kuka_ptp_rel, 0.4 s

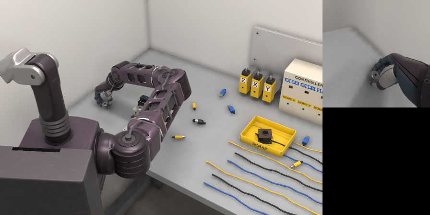R joints 89 21 -106 76 99 -37 -8, 573 34 12, 0 0 -100, 49 87 0, 17, tips 13 25 104, 20 54 104, 5 55 105, -8 34 51, -17 33 47. Torso joints 610. Base. Camera -685 -349 1042, 77 11 -63, 10 -99 -4

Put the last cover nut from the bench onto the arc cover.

PTP_REL {A1 0.72, A2 0.28, A3 0.29, A4 0.54, A5 0.18, A6 -0.64, A7 0.30}
GRIP(2.3)
SET_thumb({thumb_x 0.4, thumb_y 1.1, thumb_z -0.7})
SET_ring({ring_x 0.2, ring_y 0.8, ring_z -2.0})
SET_little({little_x -0.9, little_y 1.1, little_z -3.1})
